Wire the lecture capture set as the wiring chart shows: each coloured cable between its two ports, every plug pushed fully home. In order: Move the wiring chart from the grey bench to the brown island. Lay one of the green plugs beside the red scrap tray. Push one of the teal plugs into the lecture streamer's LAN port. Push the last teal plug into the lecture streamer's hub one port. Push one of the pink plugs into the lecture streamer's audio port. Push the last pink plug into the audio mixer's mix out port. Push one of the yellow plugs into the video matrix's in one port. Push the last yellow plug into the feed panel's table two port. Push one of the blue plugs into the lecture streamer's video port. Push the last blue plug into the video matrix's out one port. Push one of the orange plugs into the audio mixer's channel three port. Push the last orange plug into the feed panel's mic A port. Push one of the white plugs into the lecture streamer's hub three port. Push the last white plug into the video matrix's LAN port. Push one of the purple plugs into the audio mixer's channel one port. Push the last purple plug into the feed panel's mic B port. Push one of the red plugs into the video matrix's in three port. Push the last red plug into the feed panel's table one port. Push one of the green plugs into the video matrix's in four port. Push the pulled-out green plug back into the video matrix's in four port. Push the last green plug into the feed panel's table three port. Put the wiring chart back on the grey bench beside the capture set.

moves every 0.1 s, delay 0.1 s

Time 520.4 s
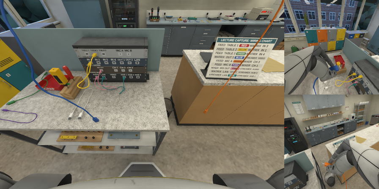C548 R585497340453574548572500570002t516535635i518557636m507548567r489547560e644503245 L429497332501581559600500498005t516464634i517433636m507452567r489454560e382472262 E500548

Rt499516495 Lt498484495
Rt499516495 Lt498484495
Rt499516495 Lt498484495
Rt499516495 Lt498484495
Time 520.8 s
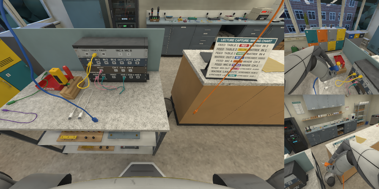C548 R585497340453574548572500570002t516535635i518557635m507548567r489547560e644503245 L429497332501581559600500498005t516464634i517433636m507452567r489454560e382472262 E500548

Rt499516495 Lt498484495
Rt499516495 Lt498484495
Rt499516495 Lt498484495
Rt499516495 Lt498484495
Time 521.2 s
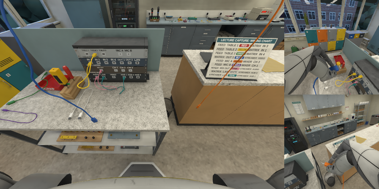C548 R585497340453574548572500570002t516535635i518557636m507548567r489547560e644503245 L429497332501581559600500498005t516464634i517433636m507452567r489454560e382472262 E500548

Rt499516495 Lt498484495
Rt499516495 Lt498484495
Rt499516495 Lt498484495
Rt498516495 Lt498484495
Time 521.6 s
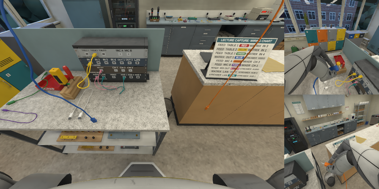C548 R585497340453574548572500570002t516535635i518557636m507548567r489547560e644503245 L429497332501581559600500498005t516464634i517433636m507452567r489454560e382472262 E500548

Rt498516495 Lt498484495
Rt498516495 Lt498484495
Rt498516495 Lt498484495
Rt498516495 Lt498484494
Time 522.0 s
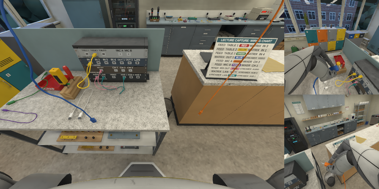C548 R585497340453574548572500570002t516535635i518557635m507548567r489547560e644503245 L429497332501581559600500498005t516464634i517433636m507452567r489454560e382472262 E500548

Rt498516495 Lt498484494
Rt498516495 Lt498484495
Rt498516495 Lt498484495
Rt498516495 Lt498484495
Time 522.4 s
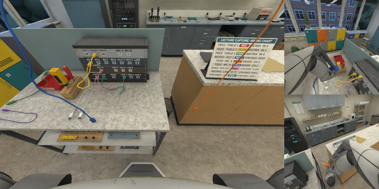C548 R585497340453574548572500570002t516535635i518557635m507548567r489547560e644503245 L429497332501581559600500498005t516464634i517433636m507452567r489454560e382472262 E500548

Rt498516495 Lt498484495
Rt498516495 Lt497484495
Rt498516495 Lt497484495
Rt498516495 Lt497484495
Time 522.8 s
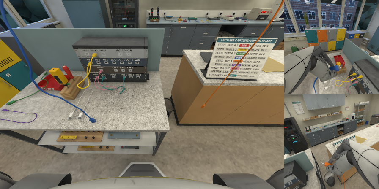C548 R585497340453574548572500570002t516535635i518557635m507548567r489547560e644503245 L429497332501581559600500498005t516464634i517433636m507452567r489454560e382472262 E500548

Rt498516495 Lt497484495
Rt498516495 Lt497484495
Rt498516495 Lt497484495
Rt498516495 Lt497484494
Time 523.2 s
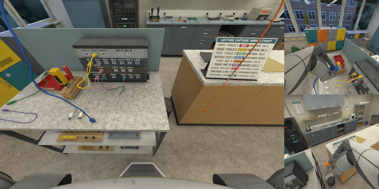C548 R585497340453574548572500570002t516535635i518557635m507548567r489547560e644503245 L429497332501581559600500498005t516464634i517433636m507452567r489454560e382472262 E500548

Rt498516495 Lt497484494
Rt498516495 Lt497484495
Rt498516495 Lt497484495
Rt498516495 Lt497484495
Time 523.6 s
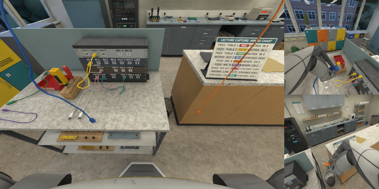C548 R585497340453574548572500570002t516535635i518557635m507548567r489547560e644503245 L429497332501581559600500498005t516464634i517433636m507452567r489454560e382472262 E500548

Rt498516495 Lt497484495
Rt498516495 Lt497484495
Rt498516495 Lt497484495
Rt498516495 Lt497484495
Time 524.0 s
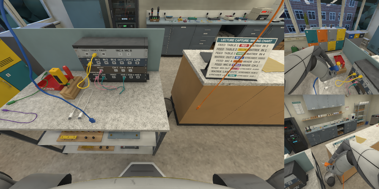C548 R585497340453574548572500570002t516535635i518557635m507548567r489547560e644503245 L429497332501581559600500498005t516464634i517433636m507452567r489454560e382472262 E500548

Rt498516495 Lt497484495
Rt498516495 Lt497484494
Rt498516495 Lt497484494
Rt498516495 Lt497484495
